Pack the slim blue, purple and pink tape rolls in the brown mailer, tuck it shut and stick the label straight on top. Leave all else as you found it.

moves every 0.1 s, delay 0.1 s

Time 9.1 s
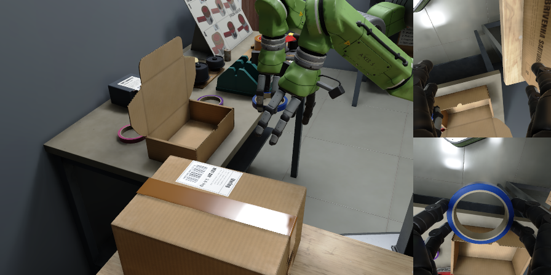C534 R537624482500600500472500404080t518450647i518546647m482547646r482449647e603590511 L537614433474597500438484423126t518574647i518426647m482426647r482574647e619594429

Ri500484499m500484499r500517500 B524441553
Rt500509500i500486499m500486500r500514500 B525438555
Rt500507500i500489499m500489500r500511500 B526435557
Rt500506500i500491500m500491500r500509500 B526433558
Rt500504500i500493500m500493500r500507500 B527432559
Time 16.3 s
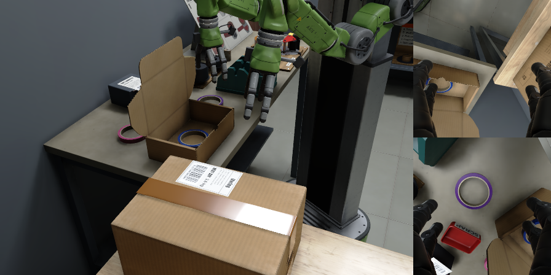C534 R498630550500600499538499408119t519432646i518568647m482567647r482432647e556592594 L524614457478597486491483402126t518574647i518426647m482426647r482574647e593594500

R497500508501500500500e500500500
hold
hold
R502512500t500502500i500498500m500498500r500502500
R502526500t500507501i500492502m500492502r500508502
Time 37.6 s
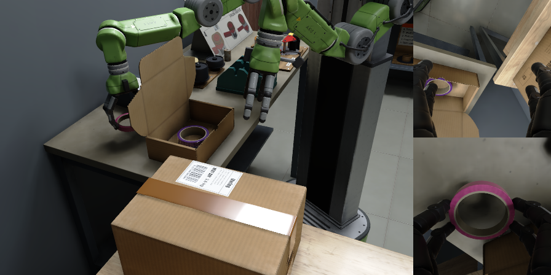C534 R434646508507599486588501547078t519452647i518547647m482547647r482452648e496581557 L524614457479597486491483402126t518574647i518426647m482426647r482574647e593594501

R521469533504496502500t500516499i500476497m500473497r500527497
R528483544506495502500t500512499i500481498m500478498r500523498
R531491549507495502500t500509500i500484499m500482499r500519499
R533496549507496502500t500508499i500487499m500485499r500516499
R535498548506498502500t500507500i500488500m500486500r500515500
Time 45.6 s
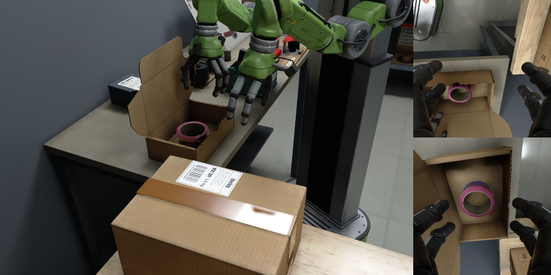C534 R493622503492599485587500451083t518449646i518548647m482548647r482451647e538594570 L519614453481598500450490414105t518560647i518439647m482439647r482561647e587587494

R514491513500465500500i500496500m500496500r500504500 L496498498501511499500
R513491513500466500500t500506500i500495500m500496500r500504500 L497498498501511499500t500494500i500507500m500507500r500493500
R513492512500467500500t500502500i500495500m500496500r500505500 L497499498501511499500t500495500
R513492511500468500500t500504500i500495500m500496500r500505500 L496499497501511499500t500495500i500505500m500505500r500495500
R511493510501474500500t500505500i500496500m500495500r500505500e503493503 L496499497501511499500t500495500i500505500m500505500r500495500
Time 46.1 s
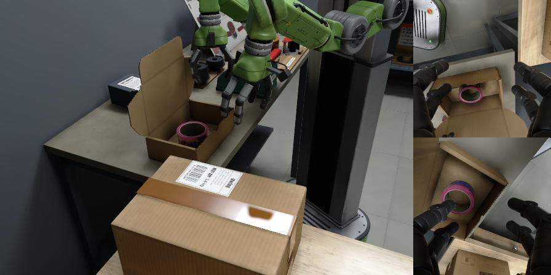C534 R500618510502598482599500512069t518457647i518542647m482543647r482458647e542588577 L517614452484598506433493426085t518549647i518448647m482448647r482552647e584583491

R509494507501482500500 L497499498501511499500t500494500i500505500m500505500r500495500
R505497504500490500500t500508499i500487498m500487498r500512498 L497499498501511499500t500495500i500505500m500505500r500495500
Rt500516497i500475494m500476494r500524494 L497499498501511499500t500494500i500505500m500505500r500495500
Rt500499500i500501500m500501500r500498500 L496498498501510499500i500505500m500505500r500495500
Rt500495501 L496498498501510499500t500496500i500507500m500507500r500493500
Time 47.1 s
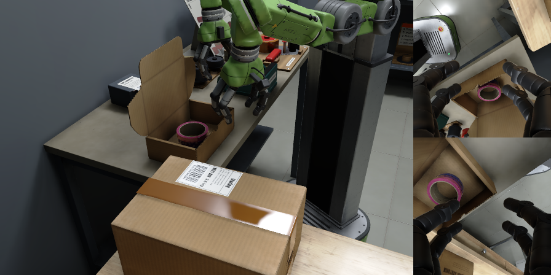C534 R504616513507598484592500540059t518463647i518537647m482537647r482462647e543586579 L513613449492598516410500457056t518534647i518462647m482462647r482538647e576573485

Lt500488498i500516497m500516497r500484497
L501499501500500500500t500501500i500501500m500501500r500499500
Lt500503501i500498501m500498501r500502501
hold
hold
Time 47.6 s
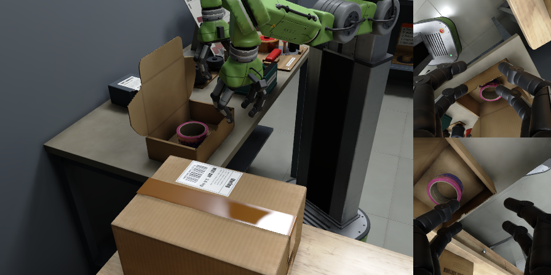C534 R504616513507598484592500540059t518463647i518537647m482537647r482462647e543586579 L513613449493598516408500460045t518531646i518470646m482470646r482530646e576573484

Lt500501500 B501504496
B501510489
B503518481
B504525473
B505532466
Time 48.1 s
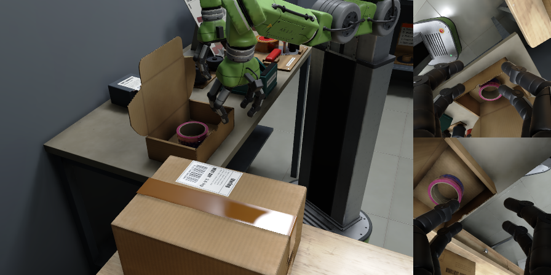C534 R504616513507598483593500537059t518463647i518537647m482537647r482462647e545586577 L511613449494599516407500463050t518533647i518467647m482467647r482533647e575573482

B506539459
B508545452
B510549446
B511553441
B511557438
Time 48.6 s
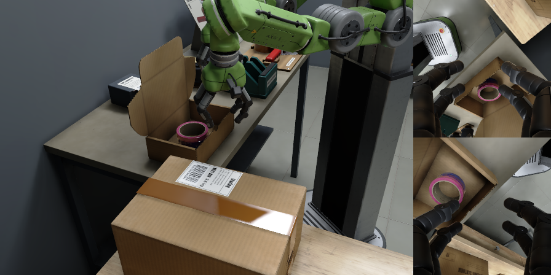C534 R505616508504598483598500522059t518463647i518537647m482537647r482462647e556586565 L502613443496598517403500478050t518533647i518467647m482467647r482533647e570573466

B511561434
B512563432
B513565430
B513565430
B513564431
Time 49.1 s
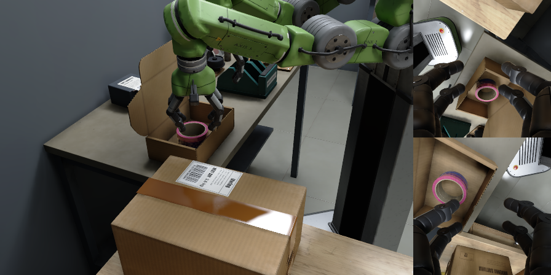C534 R506616501499598482600500498059t518463647i518537647m482537647r482462647e568586544 L487613439500598517400500502050t518533647i518467647m482467647r482533647e559573445

B513563432
B512560434
B511557437
B510554442
B509549447
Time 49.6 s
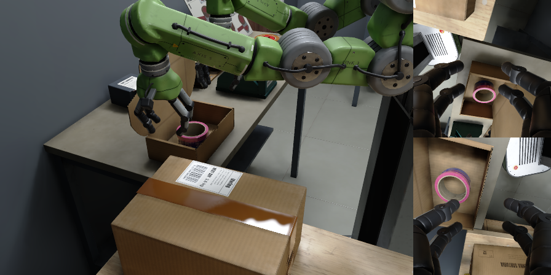C534 R504616493495599483596500473059t518463647i518537647m482537647r482462647e576586520 L470613438505598517404500526050t518533647i518467647m482467647r482533647e542573426

B508544452
B507538459
B506532466
B504524473
B503517481
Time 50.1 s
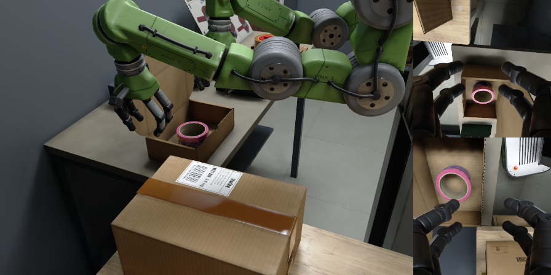C534 R502616489493599484591500458059t518463647i518537647m482537647r482462647e577586504 L460613439507598516409500542050t518533647i518467647m482467647r482533647e528573417

B501510489
hold
hold
hold
hold
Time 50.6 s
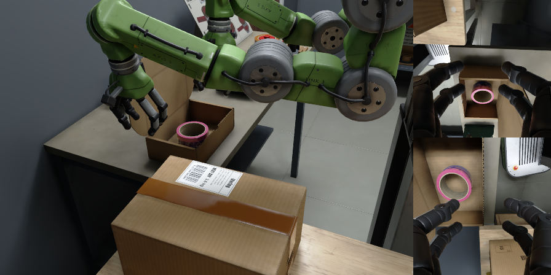C534 R502616488492598485589500454059t518463647i518537647m482537647r482462647e577586500 L458613441508598516411500545050t518533647i518467647m482467647r482533647e525573415

hold
hold
hold
hold
hold
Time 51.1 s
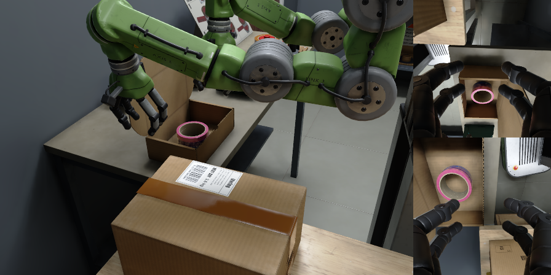C534 R501616488492598485589500454059t518463647i518537647m482537647r482462647e577586500 L457613441508598516411500545050t518533647i518467647m482467647r482533647e525573415

R500499514r500501500 L493500507t500498500i500501500m500501500r500499500
R497498529i500499500m500499500e493499506 L482502513t500495499i500508499m500508499r500492499e490499504
R493498544t500504499i500494499m500494499r500506499 L471503521t500498500i500502500m500502500r500498500e471493513
R490498554t500502500i500498500m500498500r500502500 L465504525t500495499i500506499m500506499r500494499e465493516
R486498558t500506499i500492499m500492499r500508499 L468502523t500484496i500521494m500521494r500479494e469494515
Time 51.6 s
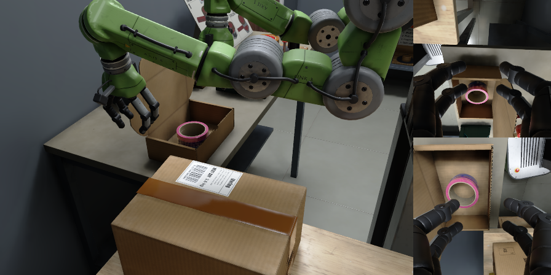C534 R500615499492598484589500454057t518463646i518536647m482536647r482464647e575585502 L451614445508598516411500546042t518530646i518472646m482472646r482528646e518571418

R482497557t500500501i500501500m500501500r500499500e487493511 L477502517t500499500i500501500m500501500r500499500e477497511
R478497554 L489500509t500489497i500517495m500517495r500483495
R473496552r500497501 L498498502t500506502i500491503m500491503r500509503
R470497551 Lr500507502
R475497548t500501499i500500501m500500501 Li500489503m500489503
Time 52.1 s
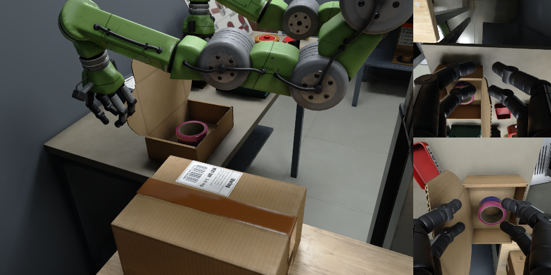C534 R487615528493598484589499455053t518465647i518534646m482534646r482466646e560578513 L439615452508598515411500545019t518519644i518485643m482485643r482515643e508569422

R500498540i500499500m500499500 L501500500500501500500t500503501
R529498528t500501500i500499500m500499500r500501500
R551498512
R558496500t500502500i500497500m500497500r500503499e541506486
R547498499t500504499i500494499m500494499r500506499
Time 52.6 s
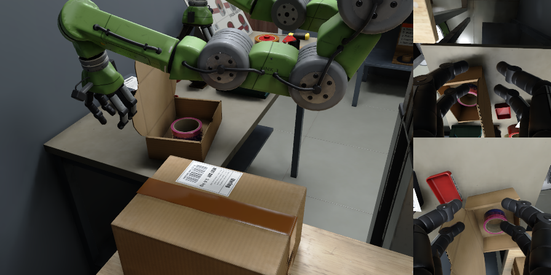C534 R491614546492598484589500454052t518466647i518534646m482534647r482466647e561576519 L439616453508598515411500546036t518526646i518474646m482474646r482526646e508569422

R526501504t500512497i500482496m500482496r500518496
R496504511t500504500i500497500m500497500r500504500
R474506515t500506500i500491499m500491499r500509499
R468505514t500514496i500481494m500481494r500519494
R475502510t500501500i500498500m500498500r500502500
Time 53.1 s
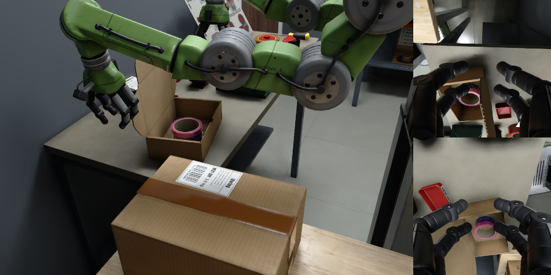C534 R499615550492598484589500454034t518474646i518524645m482524645r482476645e565577520 L440615452508598516411500546036t518526646i518474646m482474646r482526646e507569422

R488499504t500496501i500508502m500508502r500492502
Rt500491503
hold
Ri500503501m500503501
hold
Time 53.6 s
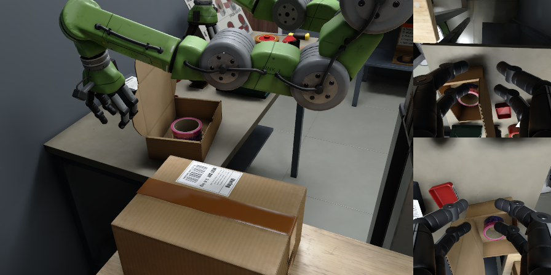C534 R492615553492598484589500454035t518474646i518525646m482525646r482475646e559576523 L440615452508598516411500546036t518526646i518474646m482474646r482526646e508569422

hold
R499501500 L499501500
hold
R501500499 L500499499
L501499499
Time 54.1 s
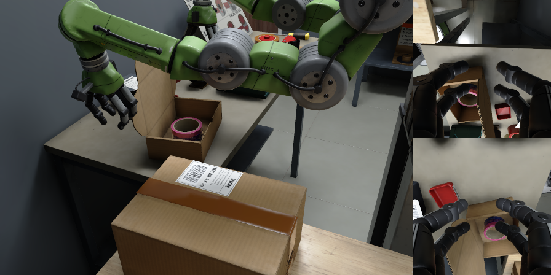C534 R491616553492598484589500454037t518474646i518526647m482527647r482474646e559577523 L439616452508598515411500546036t518526646i518474646m482474646r482526646e507569422

hold
R501499499
hold
R501499498 L501499498 B500498501
R502499496500501500500 L501499497 B501496502
R503499495 L501499496 B501494502
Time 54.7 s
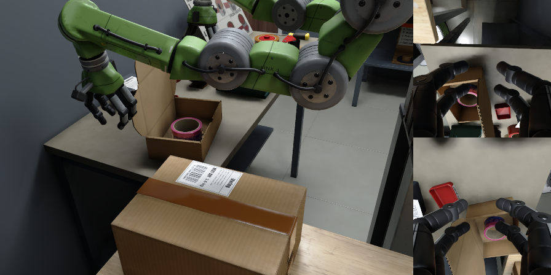C534 R491616553492598485589500454037t518474646i518526647m482527647r482474646e559577523 L439616452508598516411500546036t518526646i518474646m482474646r482526646e507569422

R503500494 L500499495 B502492503
R503500493 L500499494500501500500 B502489504
R502499491500501500500 L500499494 B502487505
R503500490 L500499493500501500500 B502487505
R504500490500501500500 L500499492500501501500 B503486505
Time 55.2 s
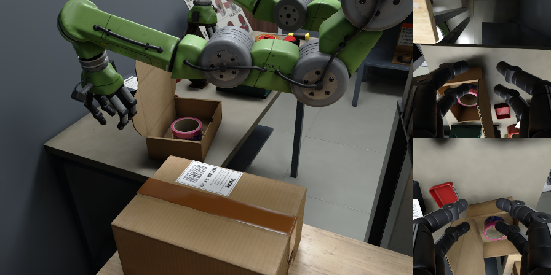C534 R491616553492599485589500454037t518474646i518526647m482527647r482474646e560578525 L439616452508598516411500546036t518526646i518474646m482474646r482526646e508569425

R504499489500501500500 L499499490500502501500 B503485506
R503499488500502500500 L499500490 B503484506
R503500488 L499499491 B503484506
R503499488 L500500491500501500500 B503484506
R503499489499501500500 L499499491 B503485506
